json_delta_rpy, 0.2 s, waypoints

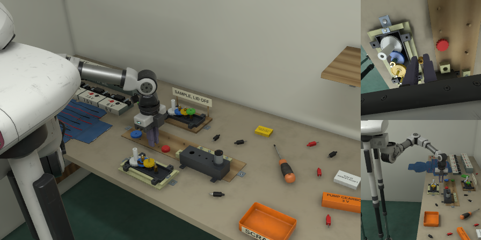R 686 -6 77, -1 -1 -100, 99 -13 -1, 11. Camera -229 -677 892, 72 44 -55, 49 -87 -6

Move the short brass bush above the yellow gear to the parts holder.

{"arm": {"position": {"x": 37.5, "y": 46.2, "z": -18.0}, "rotation": {"roll": -0.1, "pitch": -0.1, "yaw": 0.0}, "grip": 0.08}}
